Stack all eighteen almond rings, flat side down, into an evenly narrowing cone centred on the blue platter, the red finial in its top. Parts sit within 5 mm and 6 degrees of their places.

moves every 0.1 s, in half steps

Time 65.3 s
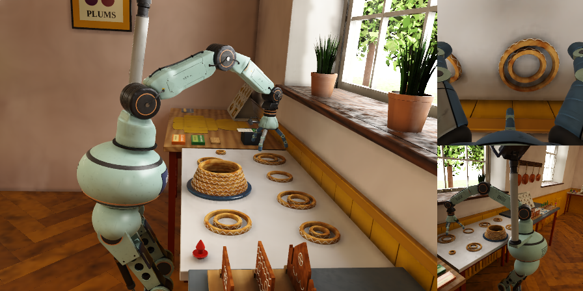C516 R567618669499600499542501591142t500403637i584549637m416549637e505515624

R551532577
R535542553
R520542528
R509526511
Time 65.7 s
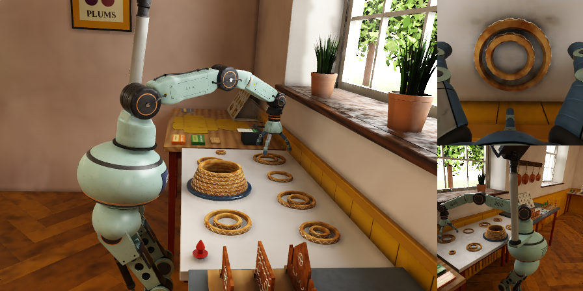C516 R575626681499600499542501591142t500403637i584549637m416549637e509536632

hold
hold
R500502500
R500512502
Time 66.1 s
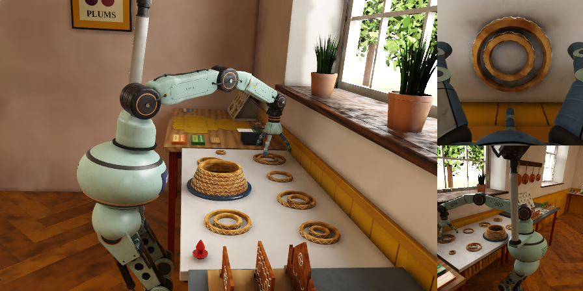C516 R575627681500600500542500591142t500403637i584549637m416549637e509537632

R498524504
R498534504
R500540502
R500536500
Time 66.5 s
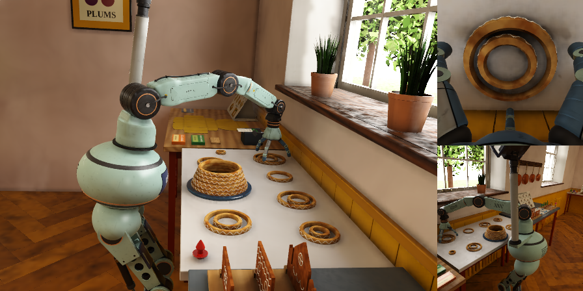C516 R575635682500600500542500591142t500403637i584549637m416549637e510542633

R500526500
R500512500
R500504500
hold
hold
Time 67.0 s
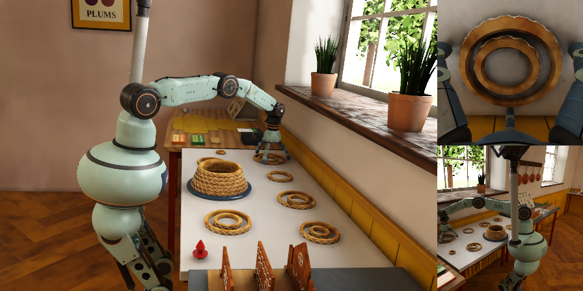C516 R575637682500600500542500591142t500403637i584549637m416549637e510544633

Rt500511508i491494508m511494509
hold
Rt500512508i490494508m513493508
Rt500506502i488493504m512493504
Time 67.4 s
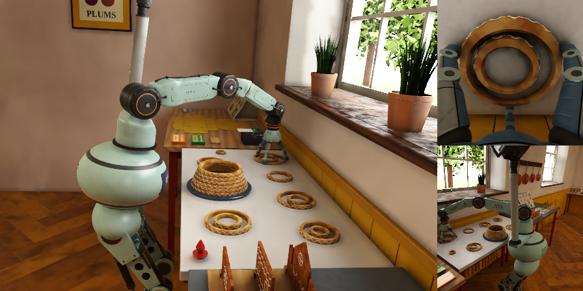C516 R575637682500600500542500591142t500412644i577545643m424544644e510544633

Rt500497498i498499501m509494503
Rt500503500i492495504m509495504
Rt500509504i486492507m514493507
Rt500514505i480489508m519490508
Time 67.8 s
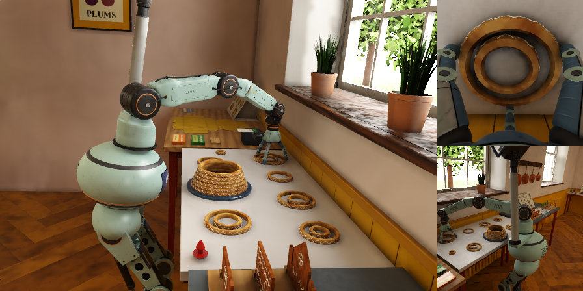C516 R575637682500600500542500591142t500412643i576543644m425543644e510544633

hold
hold
R498482500m519490507
R496460496
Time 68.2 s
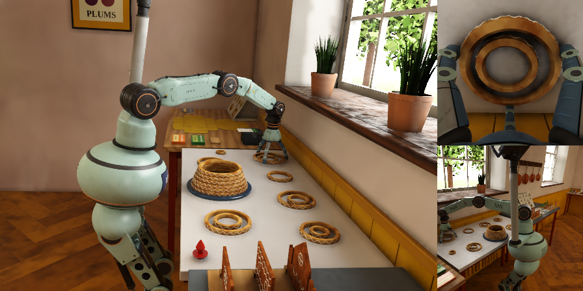C516 R575634682500600500542500591142t500412643i576543644m426542645e510542633

R486440479
R474432457
R460440436
R449460421
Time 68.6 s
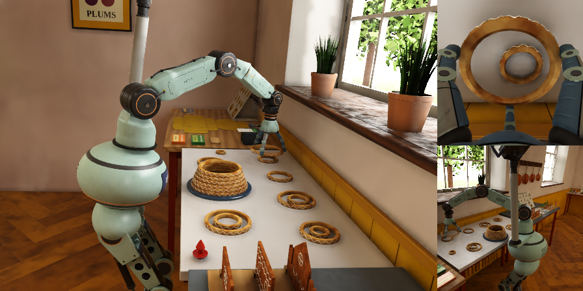C516 R570623673501600500542500591142t500412643i576543644m426542645e507521627

R444466413
R444466413
R444466413i482489507m518491506
R444468413
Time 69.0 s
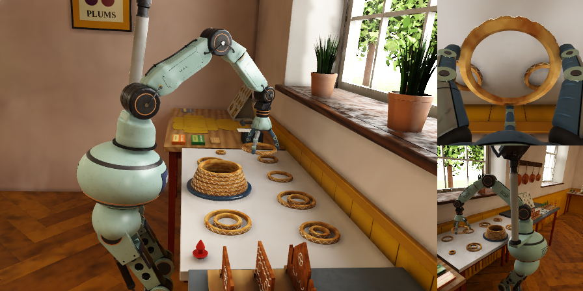C516 R558616655501600500542499591142t500412643i576543644m426542645e500500616

R444468413
R443468415
R444470413
R444474411t500513505m516491506
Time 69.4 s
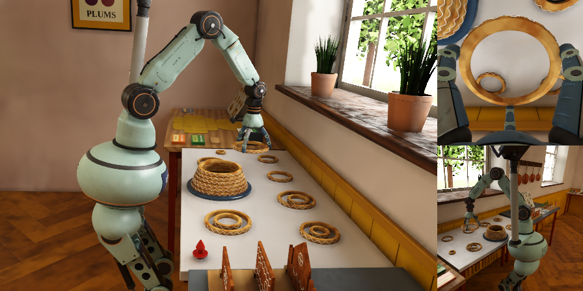C516 R543609633501600500542499591142t500412643i576543644m426542645e490486605

R444480413500500502500
R444486411
R442492410
R442496408
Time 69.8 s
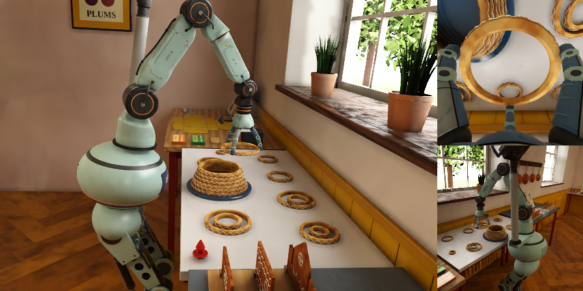C516 R531606613501600501542499591142t500412643i576543644m426542645e481477594

R442498410
R442500410
R442500410
R446502413t501514505i483489507m515491506
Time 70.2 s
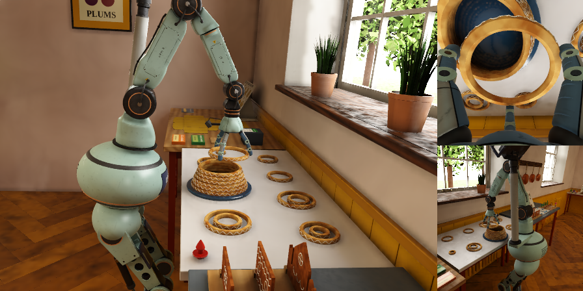C516 R518606594500600501542499591142t500412643i576543644m426542645e473471586

R452518425
R465534445
R483538470
R495534490500500500500
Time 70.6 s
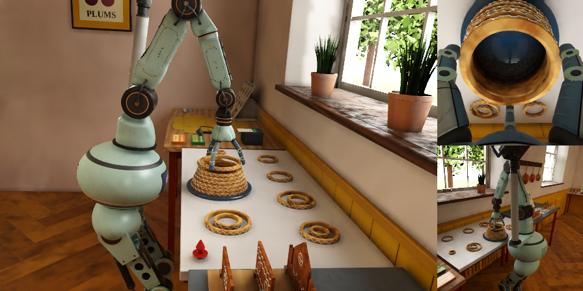C516 R512613583500600501541499591142t500412643i576543644m426542645e474471582

R498522498
hold
hold
Rt501515505
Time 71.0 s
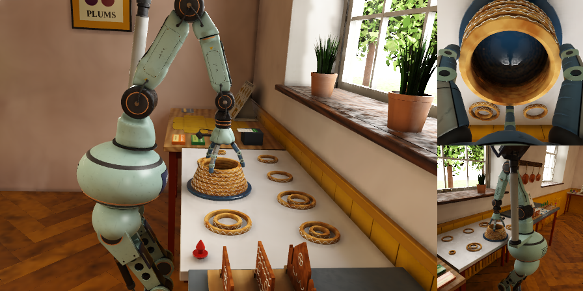C516 R512615583500600500541500591142t500412643i576543644m425542645e476473582

Rt501511504i488492505m511493504
Rt500504502i496497502m504498502
Rt500499499i501500499m499501499
Rt500497498i503501498m497501498
Rt500495497i504502497m496502497
Rt500495497i504503497m495503496
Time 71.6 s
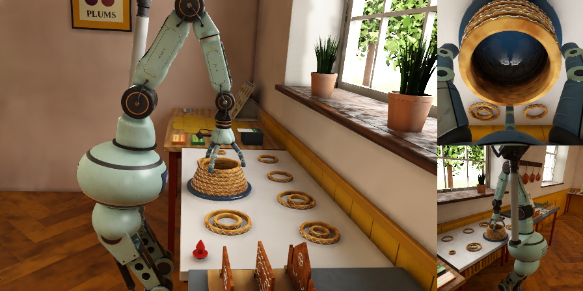C516 R512615583500600501541499591142t500409641i579544642m423544643e477473582

Rt500498499i501502498m497503497
Rt500501500
R500496500i499500500
R500480500m500499500
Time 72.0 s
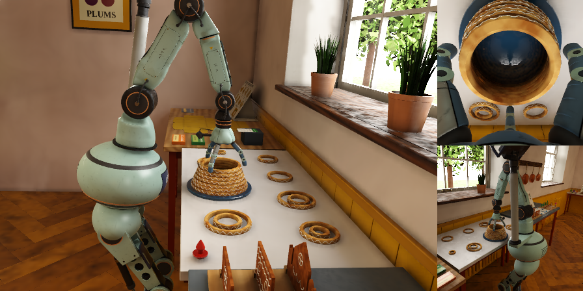C516 R512614583500600501542499591142t500408640i580546640m420547640e476473582

R501462494m500499500
R503450470
R505452442
R507472418
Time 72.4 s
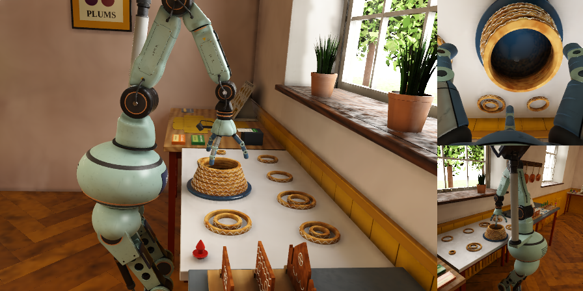C516 R513604574501600501541499591142t500408640i580546640m420546640e467468580

R511494405
R511504399
R509506396
R507510396
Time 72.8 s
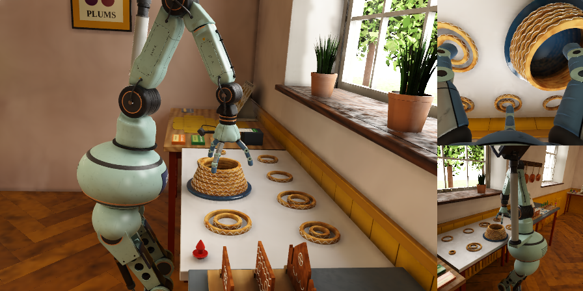C516 R515605552500600501541499591142t500408640i580546640m420546640e469470572

R507516398
R509524398
R511532403
R508542406
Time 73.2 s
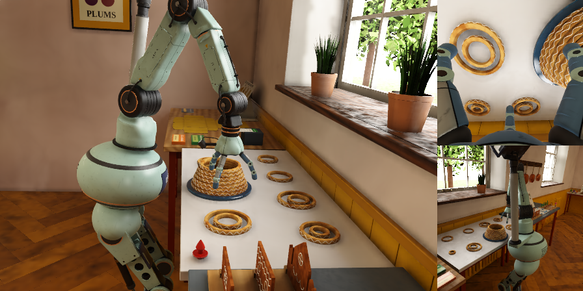C516 R517610531500600501541499591142t500408640i580546640m420546640e477475561

R508548408
R508554412
R507558424
R504556450498500498500
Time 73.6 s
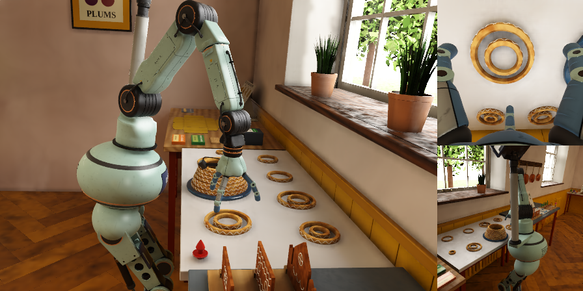C516 R518622513500600501541499591142t500408640i580546640m420546640e485485547

R502550474
R501530490
R500510496
hold
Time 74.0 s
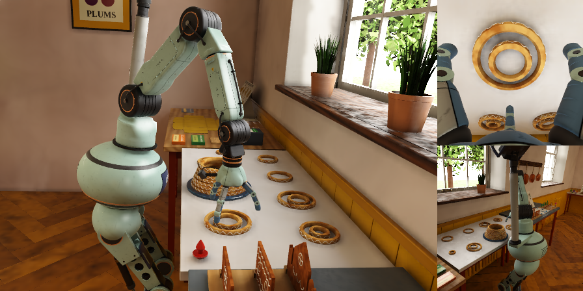C516 R518627511501600501541499591142t500408640i580546640m420546640e488489543

hold
R500512500
R500526498
R502536498
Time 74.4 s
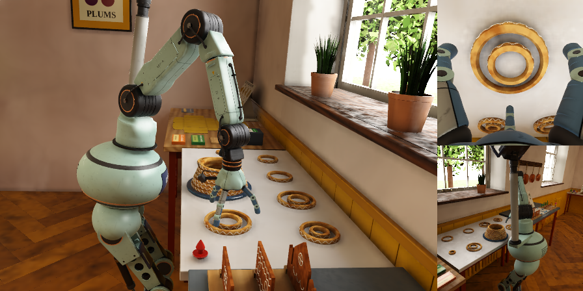C516 R518631510501600500541499591142t500408640i580546640m420546640e489491541

R500538498
R500532498
R500524500
R500512502
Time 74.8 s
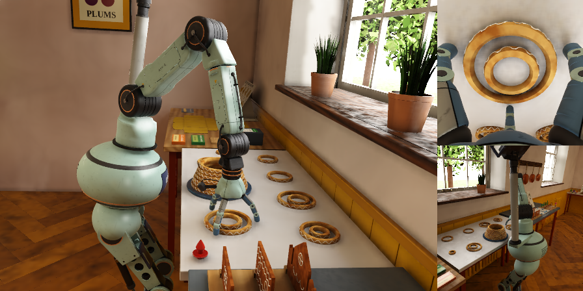C516 R518637510501600500541499591142t500408640i580546640m420546640e493496539

R500504500
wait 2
Rt500505503i496498503m504498503
Rt500511507i490495507m509495507
Rt500510506i490495506m509495506
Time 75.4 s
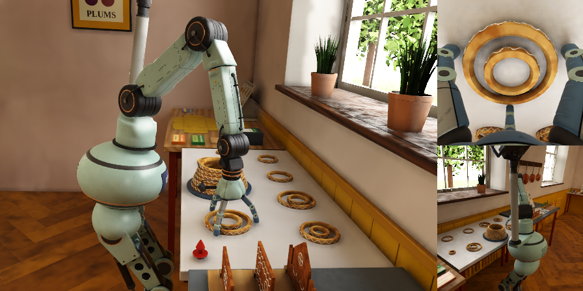C516 R518637510501600500541499591142t500411642i578545642m422545641e493496538

Rt500508503i490494504m511494504
Rt500509501i495497501m512494501
Rt500501500i497498502m503499501
Rt500502501i490494504m505497503
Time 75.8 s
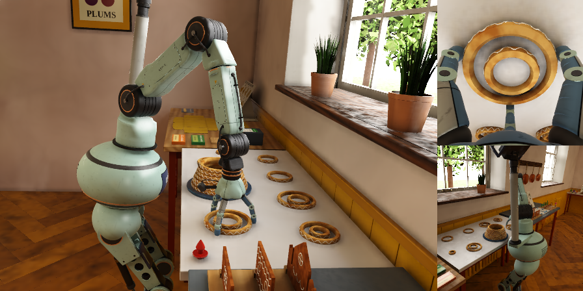C516 R518637510501600500541500591142t500417645i572542645m430541645e493496539

Rt500506503i483490506m511493506
Rt500510504i480489506m515491506
hold
Ri482490505
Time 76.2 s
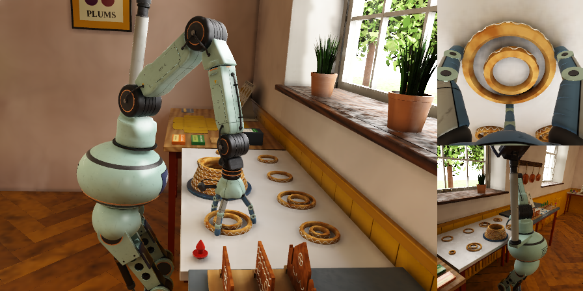C516 R518637510501600500541499591142t500416645i570540646m429540647e493496539

Rt500510503
hold
R500500500
R500482500
R500460504
R499436516
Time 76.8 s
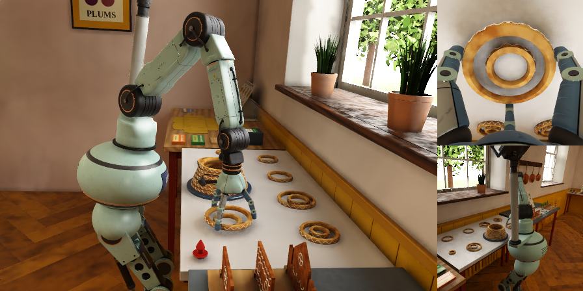C516 R518631511501600500541499591142t500416645i570540646m429539647e491493540

R497420530
R496418550
R494424566500500502500
R493430576t500511504i484490505
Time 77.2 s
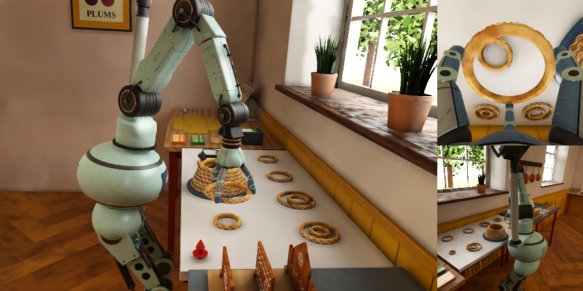C516 R517614523501600499542500591142t500416645i570540646m429539647e482480553

R493436582
R492448590
R491460598
R493476602
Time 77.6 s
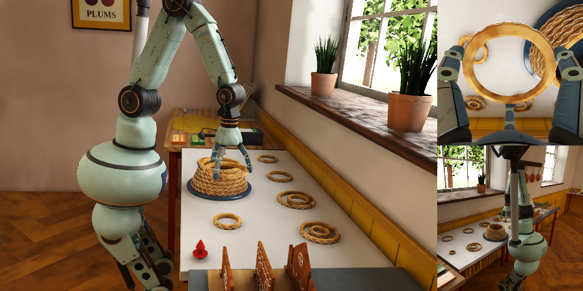C516 R515603543501600499542500591142t500416645i570540646m429539647e471471567

R493490604
R491498606
R491500606
R491500606
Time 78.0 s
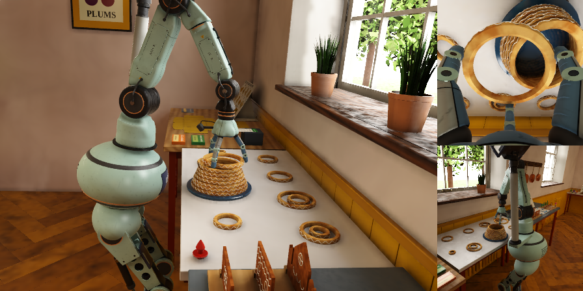C516 R513602566500600499542501591142t500416645i570540646m429539647e466468576

R493504602
R494518588502500500500
R496536566
R499540536i484489505m514493505
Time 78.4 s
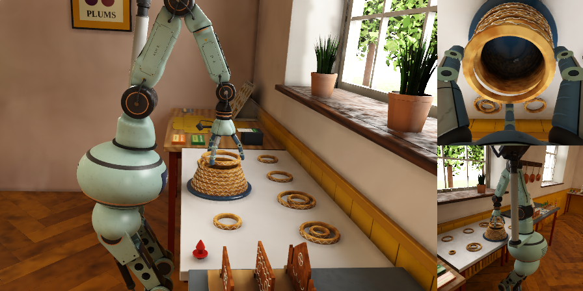C516 R512608583500600499542501591142t500416645i570540646m429539647e468469581

R499536512
R498520502
hold
R500502500
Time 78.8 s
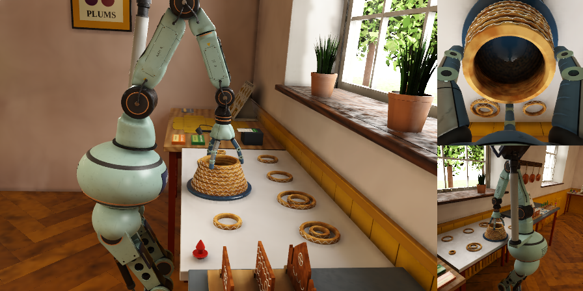C516 R512611584501600500542500591142t500416645i570540646m429539647e472471582

R500502500500500502500
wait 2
R500502500t500509503i488492504m510495503
Rt500503501i496497501m503498501
Rt500499500i501501500m499501500
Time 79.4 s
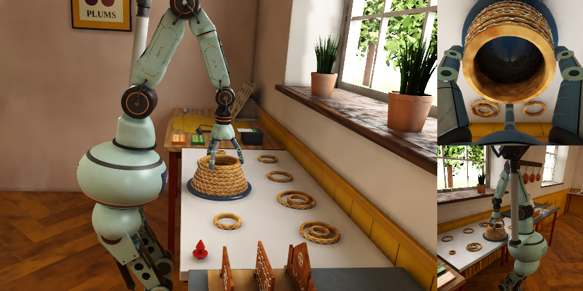C516 R512611584500600500542500591142t500416645i571540646m428540646e472471582

Rt500497499i503501500m497502499
Rt500495497i504502498m496502497
Rt500497498i504502498m497503497
Rt500499499m498502498
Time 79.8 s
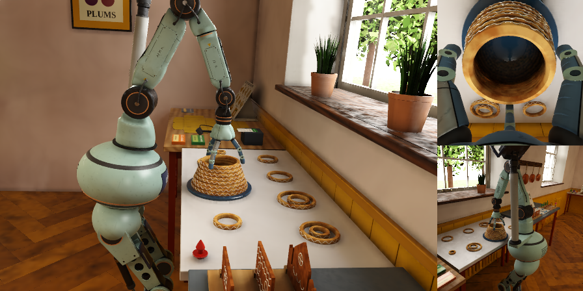C516 R512611584500600500542500591142t500411643i575543644m425542644e473471582

Ri501501499
Rt500501501
hold
R500496500
R502478500t500501500
R508460499
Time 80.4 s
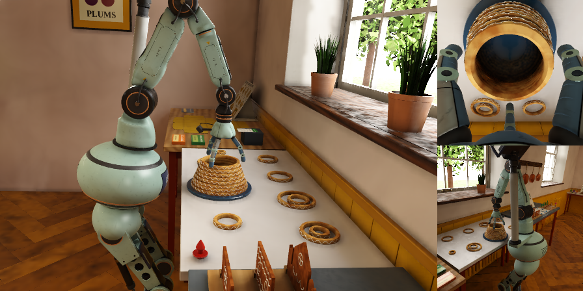C516 R512609584500600500542500591142t500412644i575543644m424543644e471470582

R533450489
R562454479
R585476471
R599496467
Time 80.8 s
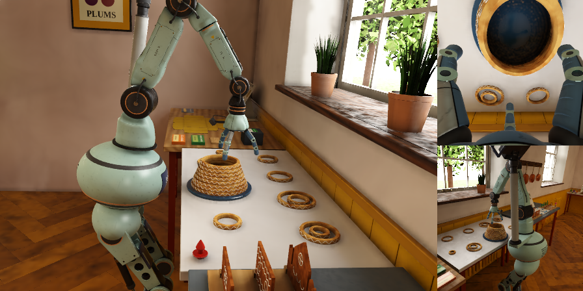C516 R527600579499600500542500591142t500413644i575543644m424543644e470470581

R606504465
R601506467
R601510467
R601518467
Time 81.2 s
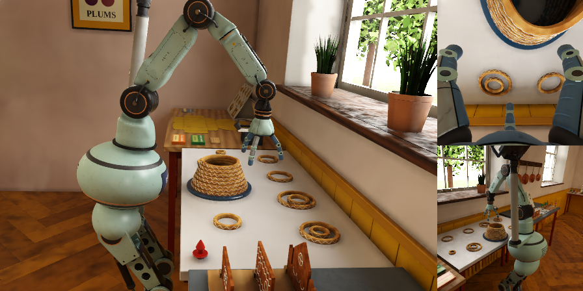C516 R549602571499600500542500591142t500413644i575543644m424543644e485478578

R599528467
R595540466
R591550470
R589556472
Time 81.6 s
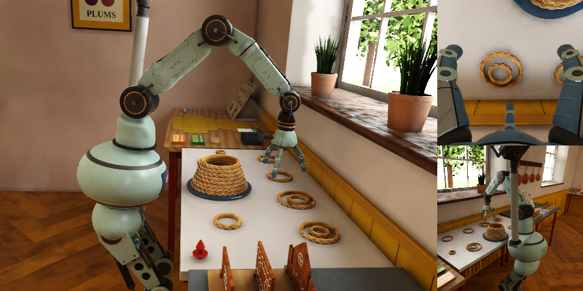C516 R570611565499600500542500591142t500413644i575543644m424543644e501492574

R583562473
R575564475
R552562483
R525552492
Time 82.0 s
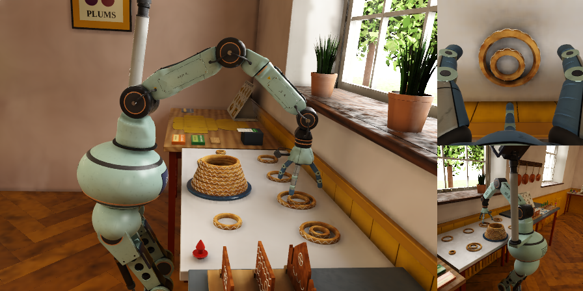C516 R583624560499600500542500591142t500413644i575543644m424543644e514509570

R508530499
R502510500
hold
hold
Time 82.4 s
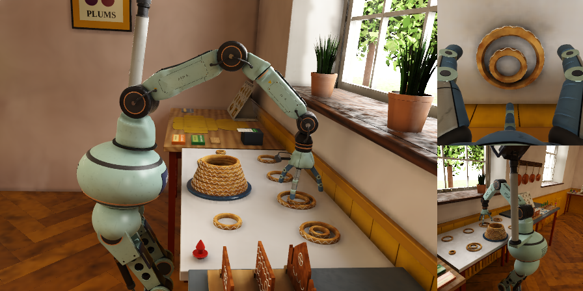C516 R584627560500600500542500591142t500413644i575543644m424543644e516512570

R500514502
R500526502
R500534500
R500536500
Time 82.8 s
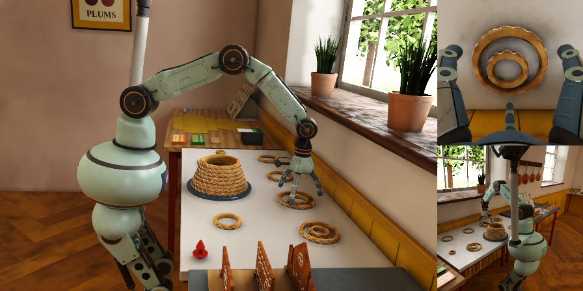C516 R584632560500600500542500591142t500413644i575543644m424543644e517514570

R500534500
R500524500
R500512500
hold
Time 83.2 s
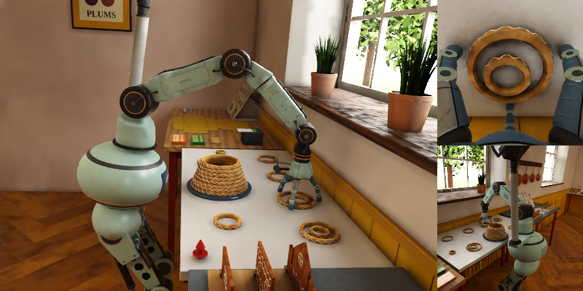C516 R584637560500600500542500591142t500413644i575543644m424543644e519518570

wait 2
Rt500512503i490495503m510495503
hold
Ri492495502m507496502
Rt500502501i491495501m513493501
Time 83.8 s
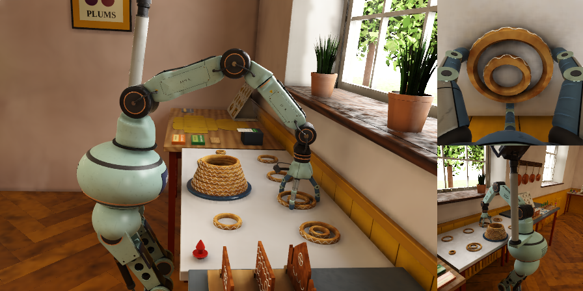C516 R584637560500600500542500591140t500422646i567539646m432539646e518518570

Rt500495500i494496503m507496503
R500502500t500500501i489493504m512493504
Rt500507503i483491505m516492505
Rt500507502i482491504m518491504
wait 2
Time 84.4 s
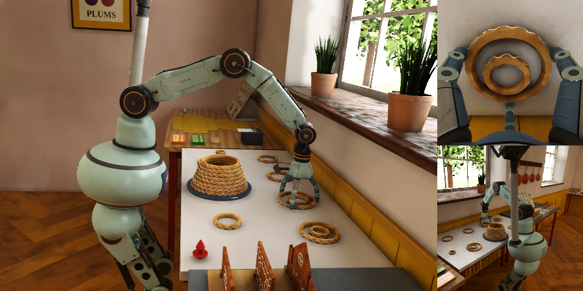C516 R584636560500600500542500591138t500420647i566536647m434537647e518517570

R498482500i483493503
R496458500
R484432505t500507502m517493504
R467420511
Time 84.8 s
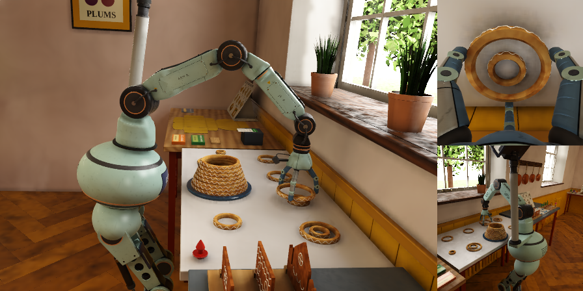C516 R581626561500600500542500591138t500420646i566536647m433536647e515511570

R448416519
R434422524
R423424525
R419430525
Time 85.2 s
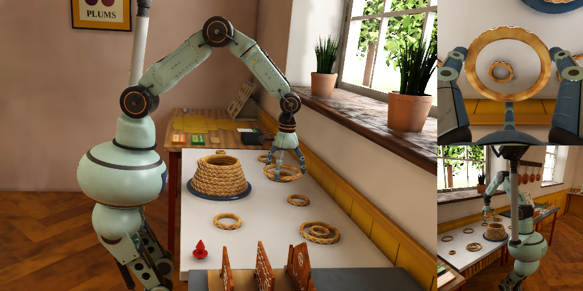C516 R567609566501600500542500591138t500420646i566536647m433536647e502493574

R413438528
R409450532
R405466534
R399480533
